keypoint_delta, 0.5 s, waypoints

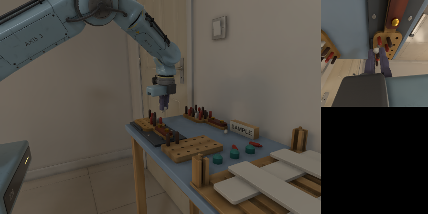R 10 180 776, -7 99 9, -77 0 -64, 10. Base. Camera 278, -1 23 97, 100 4 0

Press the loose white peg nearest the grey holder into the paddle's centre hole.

R405513591579475388594475402 B500500500
